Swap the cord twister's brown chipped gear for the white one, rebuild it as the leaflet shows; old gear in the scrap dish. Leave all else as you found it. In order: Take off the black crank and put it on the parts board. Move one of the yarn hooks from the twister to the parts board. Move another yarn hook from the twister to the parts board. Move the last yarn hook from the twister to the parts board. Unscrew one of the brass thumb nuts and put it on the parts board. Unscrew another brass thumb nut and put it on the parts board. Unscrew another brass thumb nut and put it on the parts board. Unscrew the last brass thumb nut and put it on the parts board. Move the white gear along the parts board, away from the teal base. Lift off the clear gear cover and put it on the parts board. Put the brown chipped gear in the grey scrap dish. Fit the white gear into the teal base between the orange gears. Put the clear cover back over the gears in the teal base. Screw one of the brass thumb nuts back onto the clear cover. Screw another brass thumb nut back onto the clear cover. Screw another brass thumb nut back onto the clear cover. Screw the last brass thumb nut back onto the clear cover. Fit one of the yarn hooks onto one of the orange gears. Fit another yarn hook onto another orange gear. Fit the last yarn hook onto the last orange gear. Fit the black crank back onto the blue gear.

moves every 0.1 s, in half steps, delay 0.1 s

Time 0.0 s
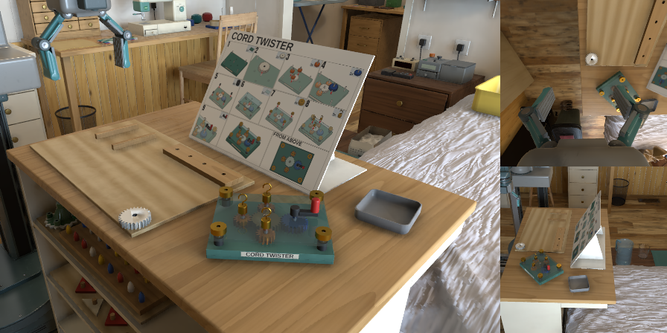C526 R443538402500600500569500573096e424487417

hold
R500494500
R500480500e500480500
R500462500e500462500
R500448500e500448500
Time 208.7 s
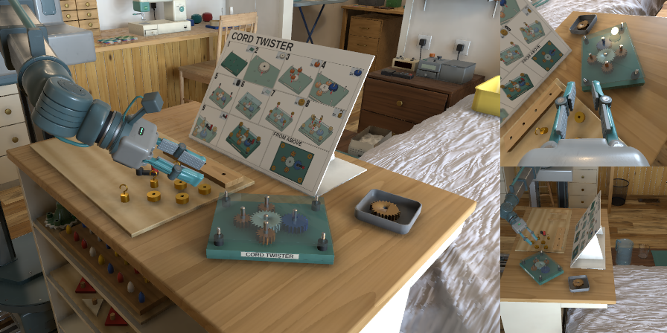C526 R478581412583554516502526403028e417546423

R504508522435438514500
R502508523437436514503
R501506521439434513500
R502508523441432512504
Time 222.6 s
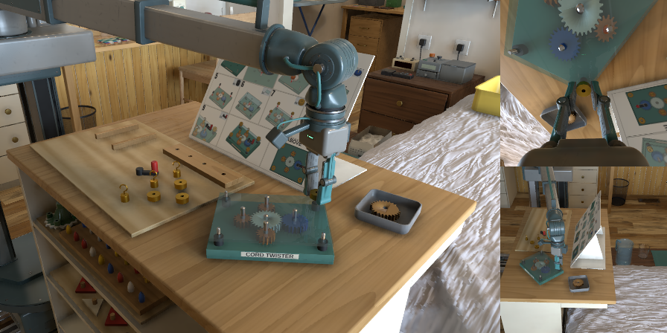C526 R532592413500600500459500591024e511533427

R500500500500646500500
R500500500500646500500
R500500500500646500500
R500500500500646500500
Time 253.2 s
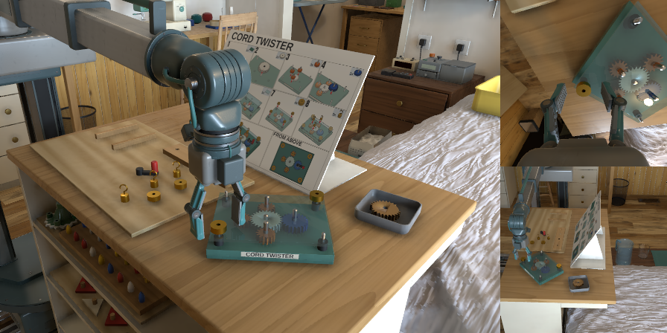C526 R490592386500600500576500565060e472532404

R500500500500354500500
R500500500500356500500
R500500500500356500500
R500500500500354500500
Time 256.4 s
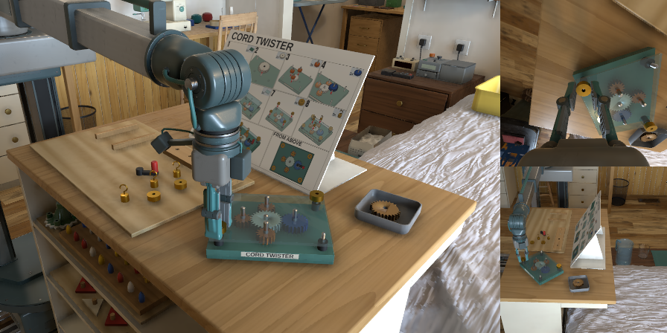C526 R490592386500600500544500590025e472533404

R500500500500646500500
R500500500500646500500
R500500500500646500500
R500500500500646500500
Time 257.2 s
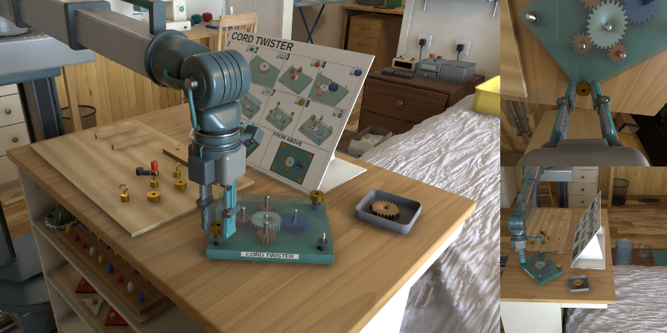C526 R490592386500600500577500436025e472533404

R500500500500646500500
R500500500500630500535
R500500500500546500500
R500500500500452500500
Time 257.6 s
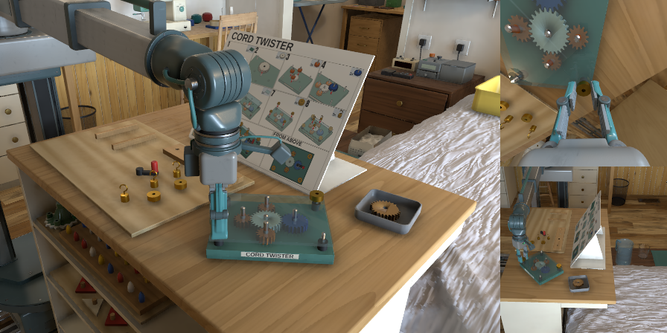C526 R490592386500600500506500400025e472533404

R500500500500386500500
R500500500500360500500
R500500500500354500500
R500500500501354502500
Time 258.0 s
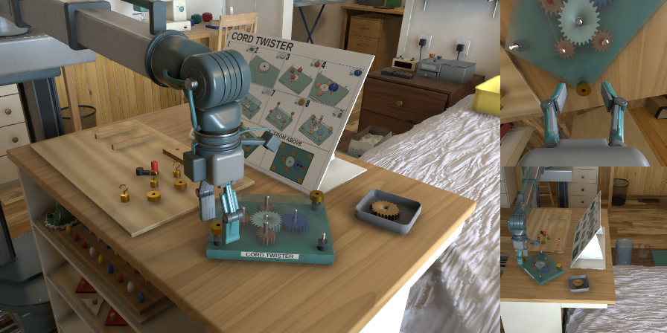C526 R490592386500600500565500424060e472533404

R500500500501354502500
R500500500500354500500
R500500500502354499500
R500500500500356500500
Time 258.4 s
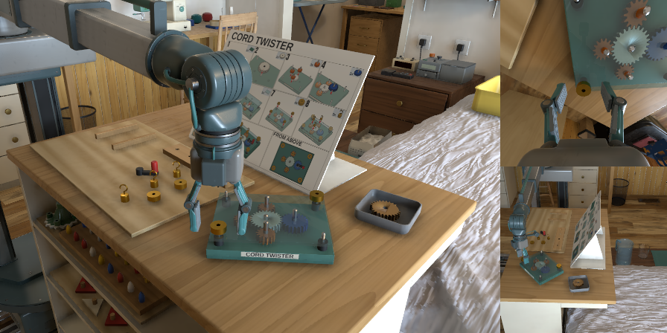C526 R490592386500600500600500503060e473533404

R500500500500356500500
R500500500500354500500
R500500500500354500500
R500500500500354500500
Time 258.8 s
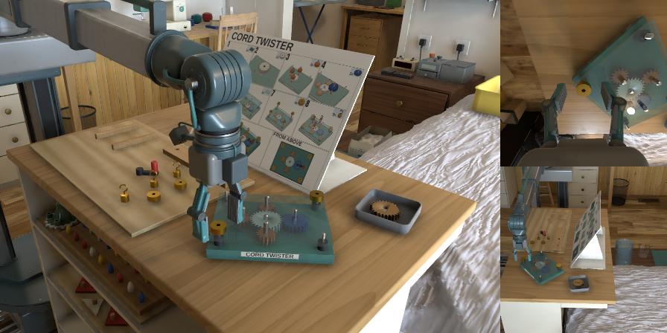C526 R490592386500600500560500580060e472533404

R500500500500354500500
R500500500500354500500
R500500500500356500500
R500500500500356500500
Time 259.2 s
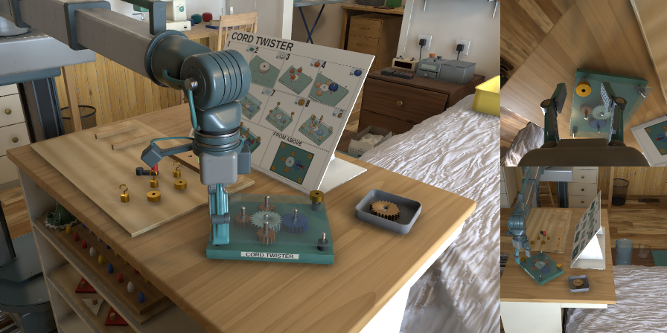C526 R490592386500600500475500597060e472533404

R500500500500354500500
R500500500500354500500
R500500500500354500500
R500500500500354500460
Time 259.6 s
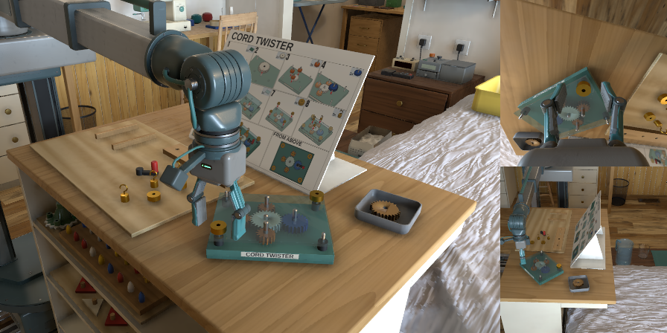C526 R490592386500600500409500541060e472533404

R500500500500354500460
R500500500500364500460
R500500500500404500460
R500500500500452500460
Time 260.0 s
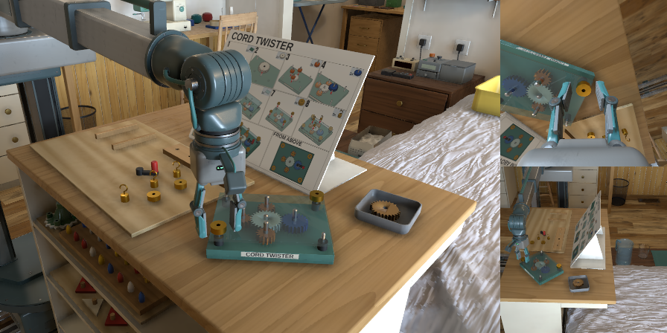C526 R490592386500600500409500457035e472533404

R500500500500484500471
hold
hold
hold
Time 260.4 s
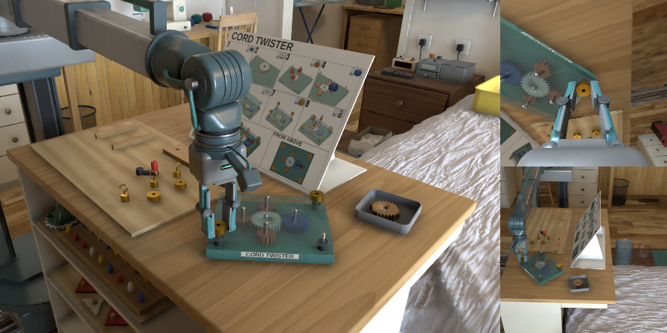C526 R490592386500600500416500446023e472533404

hold
R500500500500550500500
R500500500500600500500
R500500500500636500500
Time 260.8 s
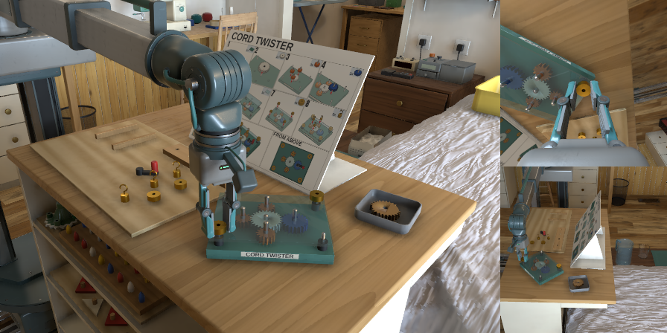C526 R490592386500600500408500460023e472533404

R500500500500644500500
R500500500500646500500
R500500500500646500504
R500500500500646500500
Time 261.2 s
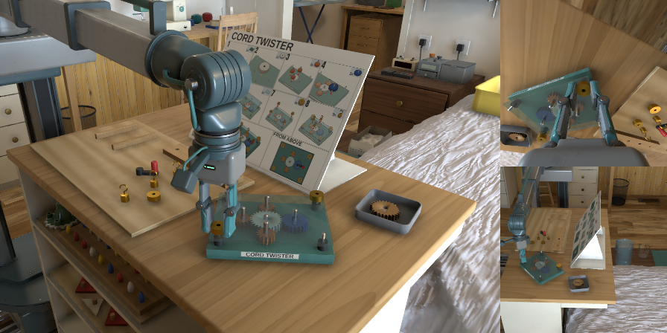C526 R490592386500600500411500545023e472533404

R500500500500646500500
R500500500500644500500
R500500500500644500500
R500500500500646500500
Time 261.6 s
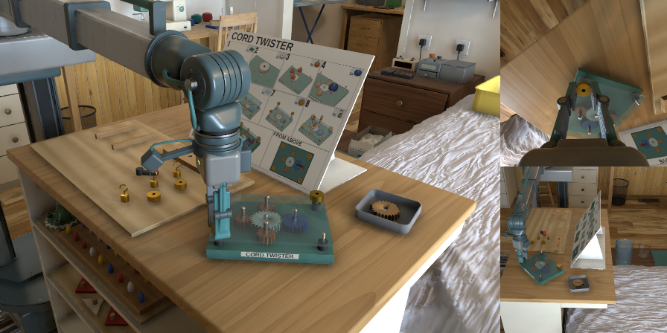C526 R490592386500600500479500598023e472533404

R500500500500646500500
R500500500500646500500
R500500500501646502500
R500500500501646502500
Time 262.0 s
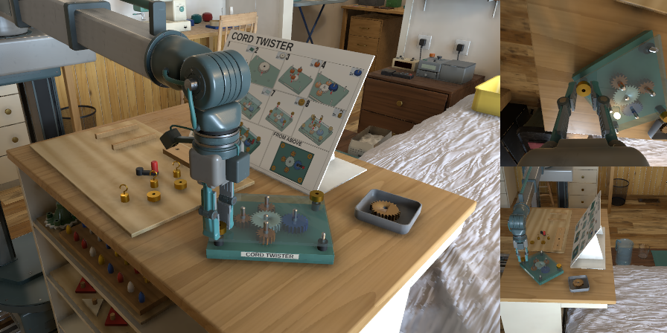C526 R490592386500600500563500577023e472533404

R500500500500646500500
R500500500500646500500
R500500500500646500500
R500500500500646500500
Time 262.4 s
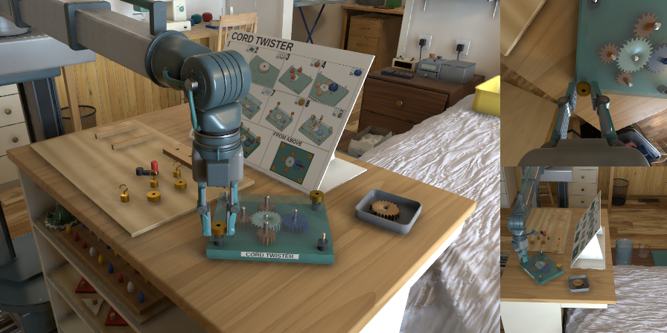C526 R490592386500600500600500510023e472533404

R500500500500646500500
R500500500500646500500
R500500500500646500500
R500500500501646502500
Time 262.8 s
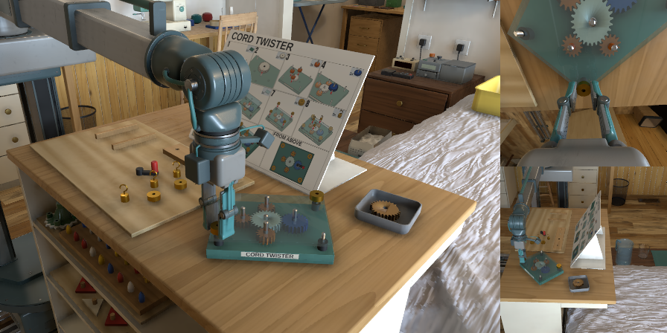C526 R490592386500600500561500421023e472533404

R500500500501630502537
R500500500500546500500
R500500500500452500500
R500500500500384500500
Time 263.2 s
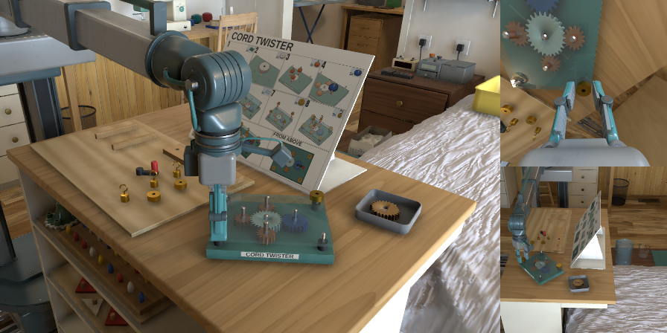C526 R490592386500600500509500400036e472533404

R500500500500360500500
R500500500500356500500
R500500500500356500500
R500500500500354500500
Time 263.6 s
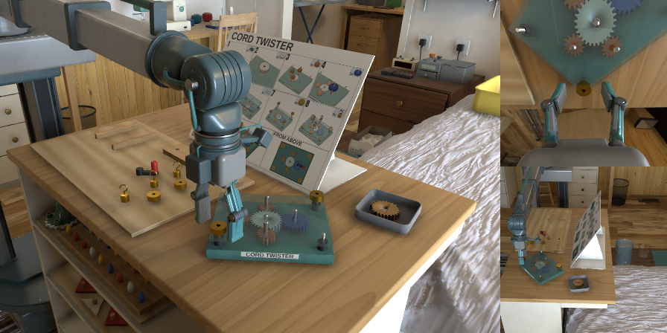C526 R490592386500600500580500440060e472533404

R500500500500354500500
R500500500500354500500
R500500500500354500500
R500500500500354500500
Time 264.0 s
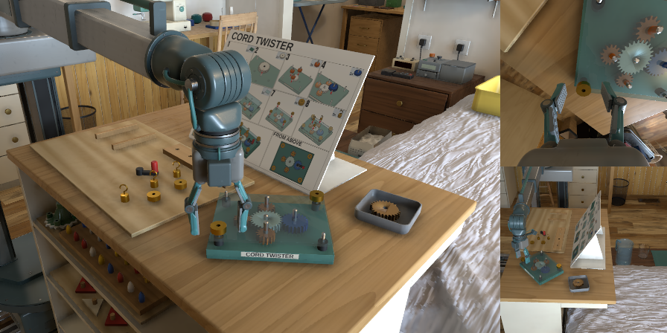C526 R490592386500600500597500525060e472533404

R500500500500354500500
R500500500500354500500
R500500500500356500500
R500500500500356500500
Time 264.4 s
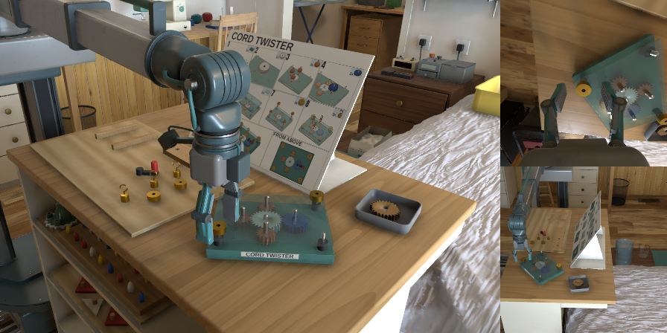C526 R490592386500600500540500591060e472533404

R500500500500354500500
R500500500500354500500
R500500500500354500500
R500500500500354500500
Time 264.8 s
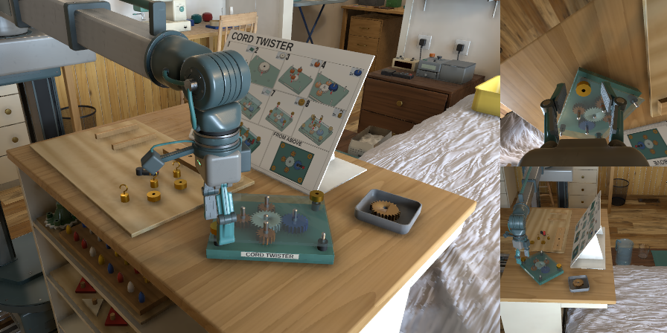C526 R490592386500600500454500589060e472533404

R500500500500354500500
R500500500500354500500
R500500500500356500460
R500500500500356500460
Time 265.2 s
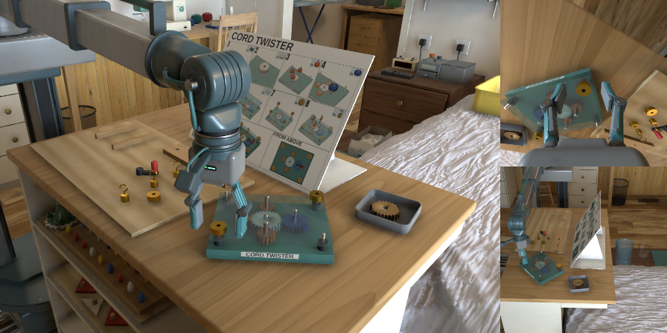C526 R490592386500600500402500519060e472533404

R500500500500364500460
R500500500500404500460
R500500500500450500460
hold
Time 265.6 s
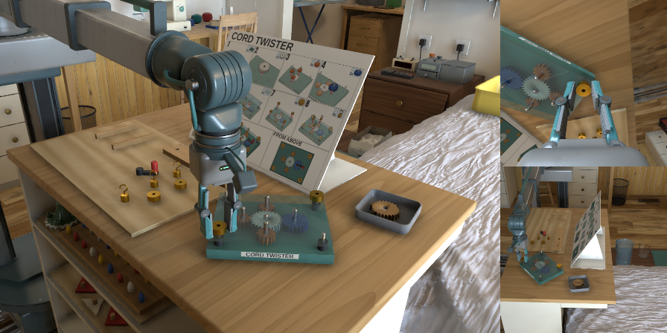C526 R490592386500600500414500449025e473533404

hold
hold
hold
hold
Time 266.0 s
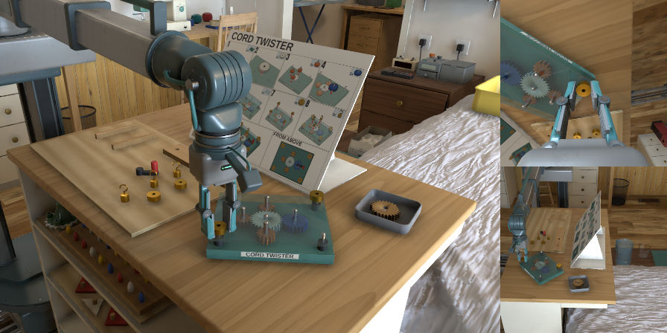C526 R490592386500600500416500446025e473533404

R500500500500550500500
R500500500500600500500
R500500500500636500500
R500500500500644500500
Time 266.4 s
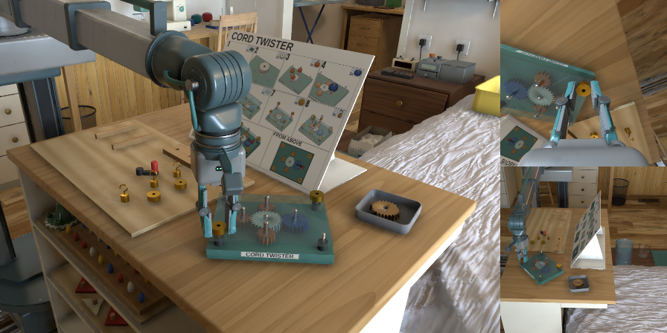C526 R490592386500600500402500480025e473533404

R500500500500646500500
R500500500500646500504
R500500500500646500500
R500500500498644501500
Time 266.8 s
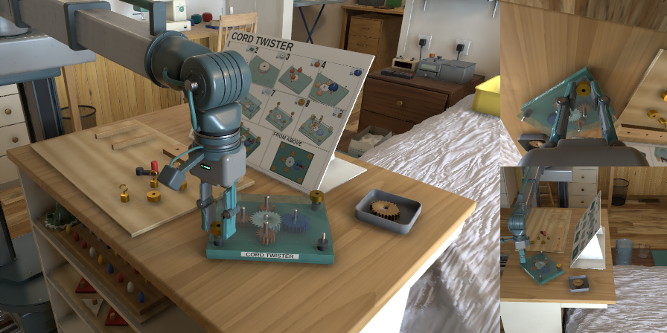C526 R490592386500600500423500564025e472533404

R500500500498644501500
R500500500500646500500
R500500500500646500500
R500500500500646500500
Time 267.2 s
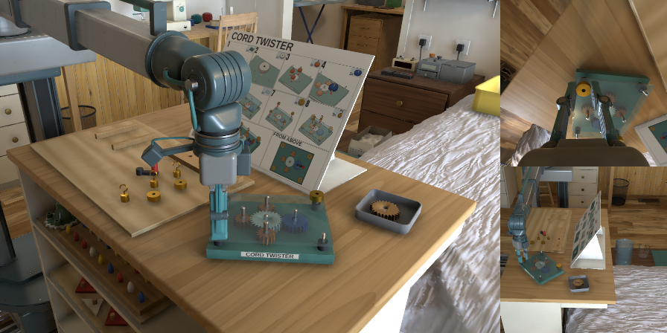C526 R490592386500600500502500600025e472533404

R500500500500646500500
R500500500500646500500
R500500500500646500500
R500500500500646500500
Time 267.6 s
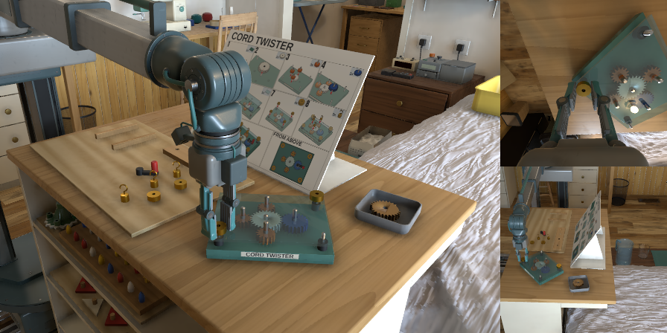C526 R490592386500600500579500561025e472533404

R500500500500646500500
R500500500501646502500
R500500500501646502500
R500500500501646502500
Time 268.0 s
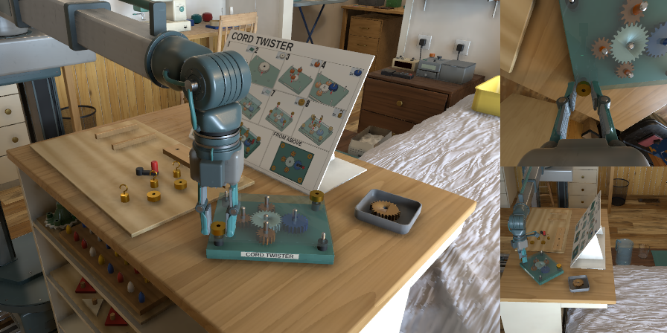C526 R490592386500600500597500476025e472533404

R500500500500646500500
R500500500500646500500
R500500500501646502500
R500500500501630502535
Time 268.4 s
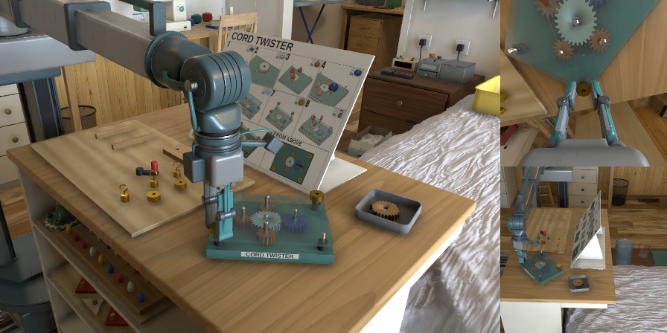C526 R490592386500600500542500409025e472533404

R500500500501546502500
R500500500500452500500
R500500500500384500500
R500500500500360500500
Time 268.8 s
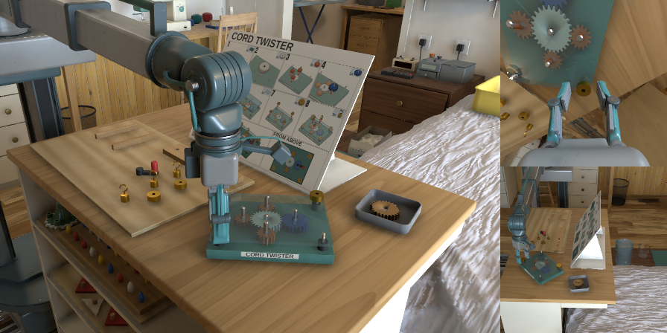C526 R490592386500600501526501403052e473533403

R500500500500356500500
R500500500500354500500
R500500500500354500500
R500500500502354499500
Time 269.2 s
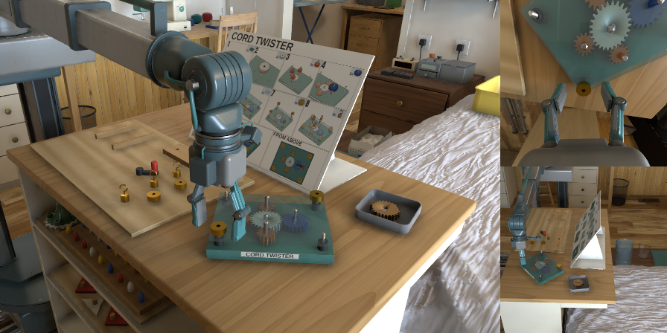C526 R490592386499600500591500459060e473533404

R500500500502354499500
R500500500502354499500
R500500500500356500500
R500500500500356500500
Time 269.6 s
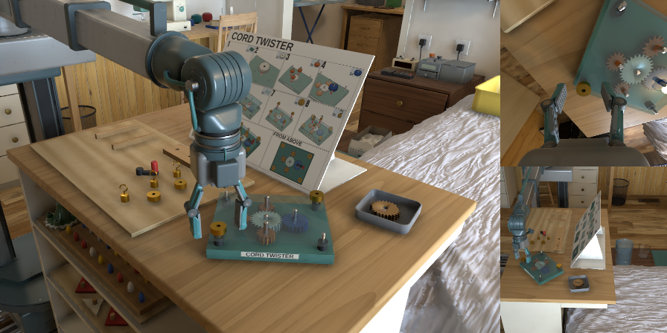C526 R490592386500600500589500546060e473533404

R500500500500354500500
R500500500500354500500
R500500500500354500500
R500500500500354500500
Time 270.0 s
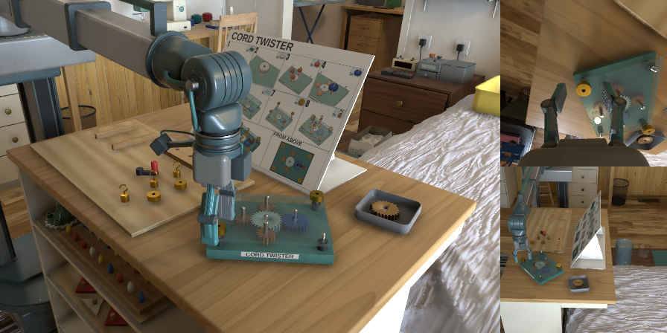C526 R490592386500600500519500598060e473533404

R500500500502354499500
R500500500502354499500
R500500500500356500500
R500500500500356500500
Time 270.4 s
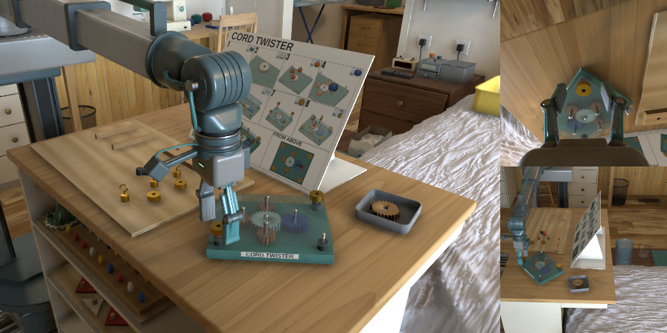C526 R490592386500600501435499576060e473533403

R500500500500354500500
R500500500502354499460
R500500500502354499460
R500500500500364500460
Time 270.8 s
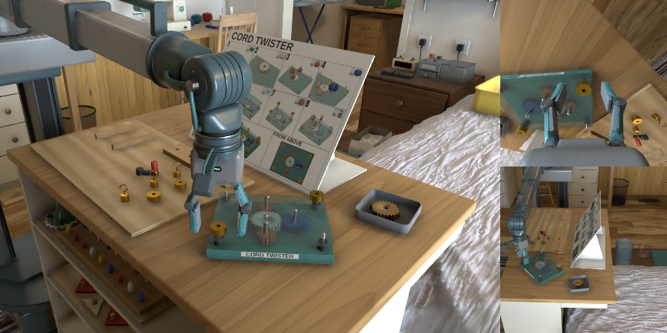C526 R490592386499600500400499508060e473533404

R500500500499404498460
R500500500499452498460
hold
hold
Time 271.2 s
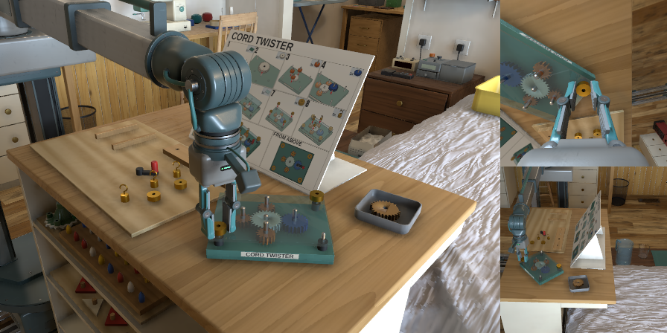C526 R490592386500600500415500447024e472533404

R500500500500500500500
hold
hold
R500500500500546500500
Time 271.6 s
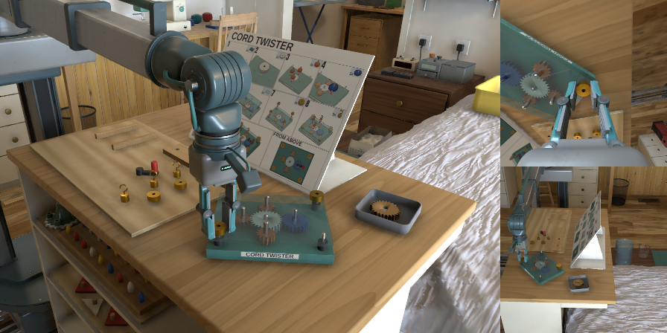C526 R490592386500600500416500447023e472533404

R500500500500592500500
R500500500500626500500
R500502500500634500500
R500502500500636500500
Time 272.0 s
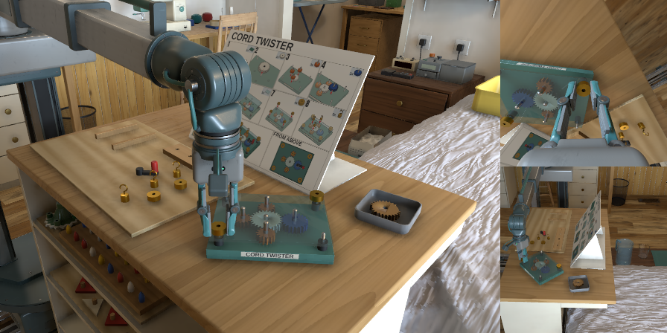C526 R490592386500600500400500498023e472533404

R500502500500636500500
R500502500500636500500
R500500500500636500500
R500500500500636500500
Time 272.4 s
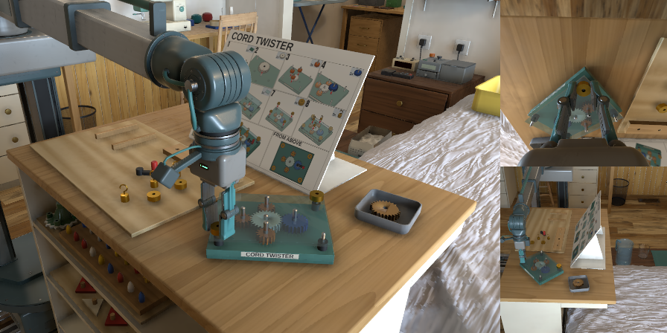C526 R490592386500600500432500573023e472533404

R500502500500636500500
R500502500501636502500
R500502500501636502500
R500502500501636502500
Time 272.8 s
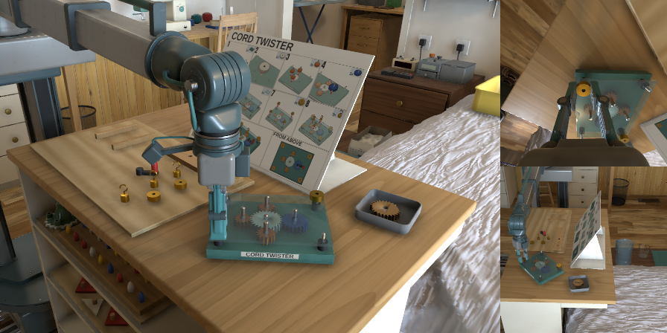C526 R490592386500600500508500600023e472533404

R500500500500636500500
R500500500500636500500
R500502500500636500500
R500502500500636500500
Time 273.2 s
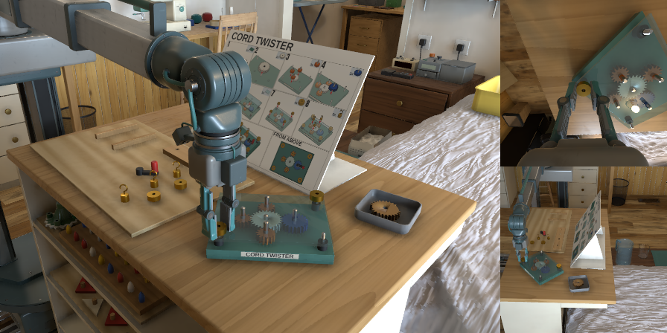C526 R490592386500600500580500560023e472533404

R500502500501636502500
R500502500501636502500
R500500500501636502500
R500500500501636502500
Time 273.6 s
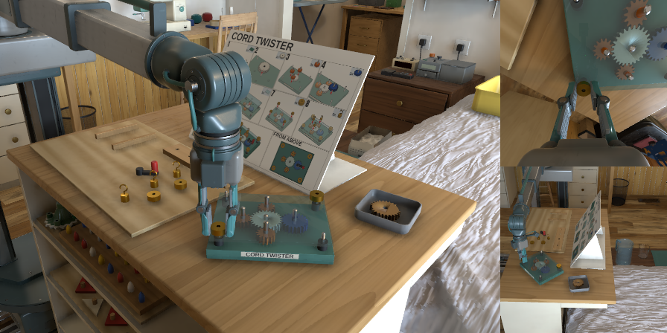C526 R490592386500600500598500481023e472533404

R500500500501634502500
R500500500501620502500
R500500500501604502500
R500500500501580502500
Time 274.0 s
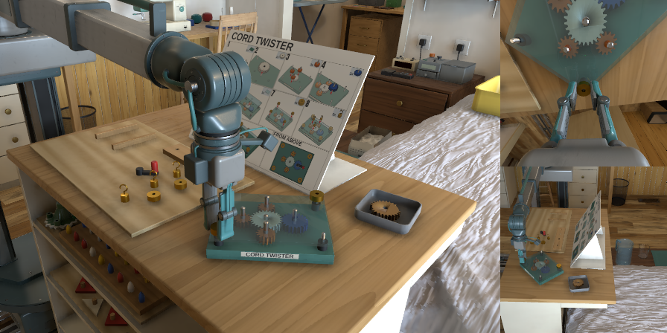C526 R490592386500600500556500417023e472533404

R500500500501560502500
R500500500500540500500
R500500500500528500500
hold
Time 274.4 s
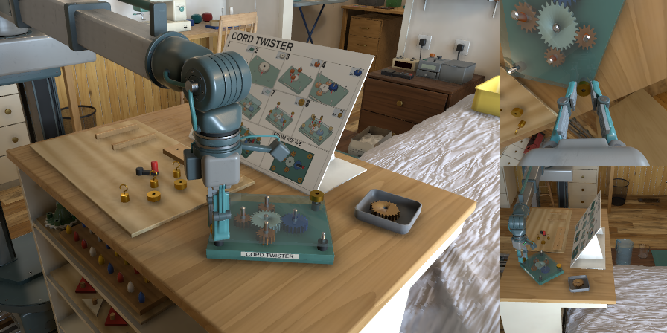C526 R490592386500600500525500403023e472533404

hold
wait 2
R500500500500502500515
hold
hold
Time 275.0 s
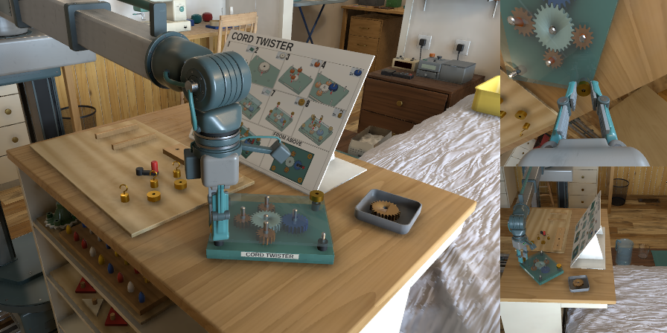C526 R490592386500600500521500402023e472533404

hold
hold
hold
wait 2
R498476505500494500500
